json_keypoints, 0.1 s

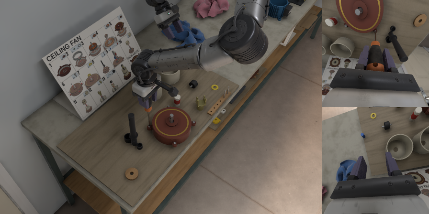R 210 5 179, -33 58 -75, 87 50 0, 50. L 435 361 203, -1 0 -100, 82 57 0, 33. Base. Camera 615 1105 1105, -19 -60 -78, -96 30 0
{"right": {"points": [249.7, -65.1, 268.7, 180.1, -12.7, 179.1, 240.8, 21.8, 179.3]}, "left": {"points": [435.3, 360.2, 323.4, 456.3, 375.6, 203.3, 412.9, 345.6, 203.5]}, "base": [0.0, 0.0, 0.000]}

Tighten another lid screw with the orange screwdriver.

{"right": {"points": [249.6, -65.3, 268.7, 180.0, -13.0, 179.1, 240.6, 21.6, 179.4]}, "left": {"points": [434.5, 359.2, 321.4, 444.5, 362.3, 201.4, 424.6, 359.1, 201.4]}}
